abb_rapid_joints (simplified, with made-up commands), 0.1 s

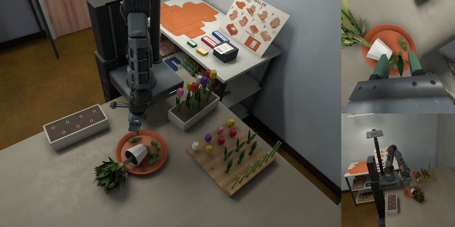R joints 31 11 142 -30 30 116, 277 -183 166, -12 -22 -97, -87 49 0, 46. Torso joints 516. Base. Camera 895 -476 1058, -49 41 -77, 59 81 5
MoveAbsJ [30.5,10.7,142.2,-29.9,30.2,115.5], v10, fine, tool0;
g_MoveTo 45.6;
Set_torso [516.0];
Set_base [0.0,0.0,0.0];

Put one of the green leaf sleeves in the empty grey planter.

MoveAbsJ [42.1,8.6,144.3,-32.8,27.7,106.8], v500, fine, tool0;
g_MoveTo 44.0;
